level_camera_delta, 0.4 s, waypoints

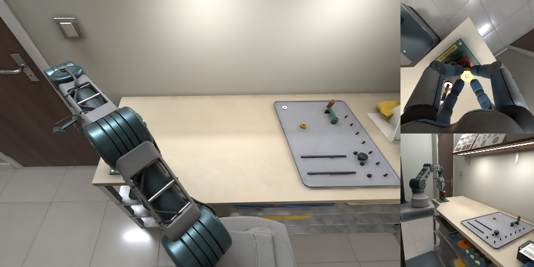R -356 566 431, 0 100 0, -15 0 99, 27, tips 0 -23 157, 22 0 157, 0 23 157, -22 0 157. Base. Head -3 52. Camera 733, 0 78 62, 100 0 0

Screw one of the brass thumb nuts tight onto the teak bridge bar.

R500504500500579500480t500510495i484500492m500484492r517500492 B500500500 E500500
